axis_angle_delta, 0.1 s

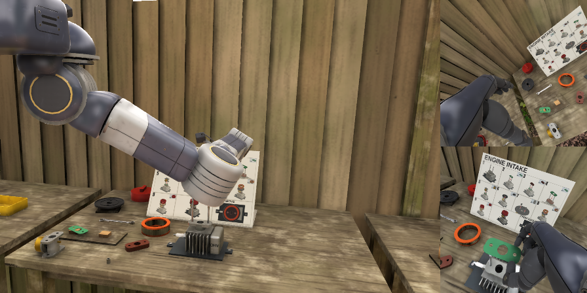R 556 -375 189, -1 41 -91, 100 2 0, 18, tips 16 23 106, 18 69 108, 7 44 68, -10 42 60, -21 40 55. L 428 29 522, 0 0 -100, -100 0 0, 96, tips 15 12 123, 21 -106 124, 4 -106 125, -13 -107 122, -28 -104 102. Base. Camera -464 -588 533, 97 17 -18, 18 -98 3

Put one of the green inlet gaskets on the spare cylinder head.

right position: -0.8 -0.4 -0.9; rotation: 0.06 0.04 -1.00 1.0; gripper: 1.5; thumb: 0.0 0.1 -0.1; index: 0.0 -0.3 -0.2; middle: 0.0 0.0 0.0; ring: 0.0 0.0 0.0; little: 0.1 0.0 0.0
left position: -0.1 0.0 0.0; rotation: -0.18 -0.98 0.05 0.1
base: 0.0 0.0 0.0
